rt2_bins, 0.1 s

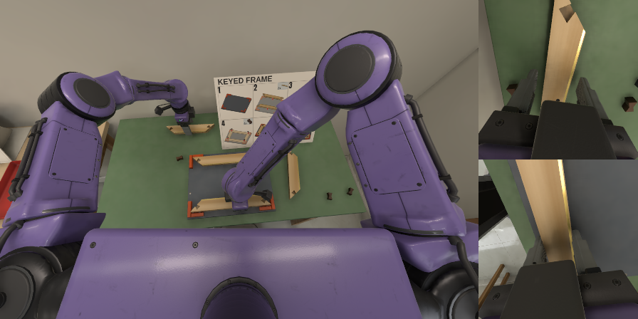R 259 1 42, 0 0 -100, 100 9 0, 41. L 609 233 34, 0 0 -100, -100 -5 0, 62. Base. Head 0 64. Camera 113 0 708, 44 0 -90, 0 -100 0

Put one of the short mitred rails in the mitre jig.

0 128 128 126 128 128 128 170 128 128 126 128 128 128 86 128 128 128 128 128
